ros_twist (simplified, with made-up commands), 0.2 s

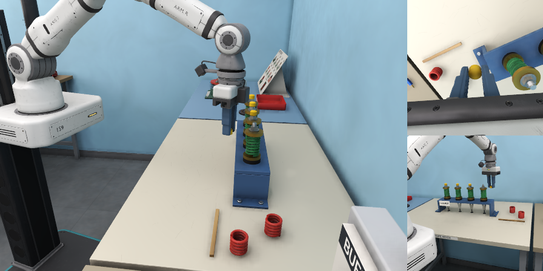R 735 -23 229, 0 -1 -100, 11 99 -1, 20. Base. Camera 928 -724 507, -32 87 -38, 94 35 1

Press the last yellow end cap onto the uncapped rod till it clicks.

twist: {linear: {x: 0.100, y: 0.188, z: 0.096}, angular: {x: -0.02, y: 0.01, z: 0.64}}
gripper: {position: 0.000}
cmd_vel: {linear: {x: 0.000, y: 0.000}, angular: {z: 0.00}}
